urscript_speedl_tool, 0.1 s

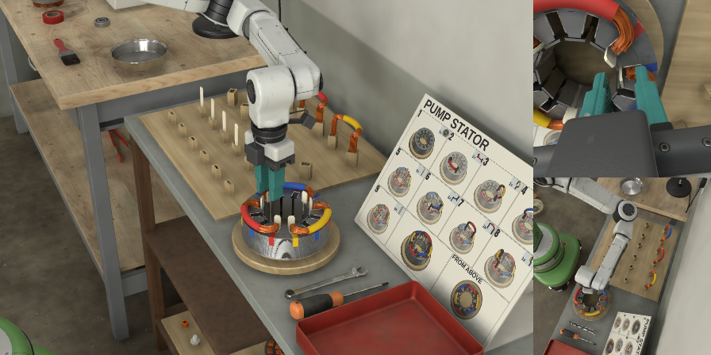R -3 904 1335, 0 100 0, -65 0 76, 28. Base. Camera 1007, -1 55 84, 100 1 0

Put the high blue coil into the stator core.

speedl(in_tool([-0.007, 0.006, -0.081, 0.00, 0.00, 0.00]), a=5)
rq_move(179)
set_base([0.000, 0.000, 0.00])
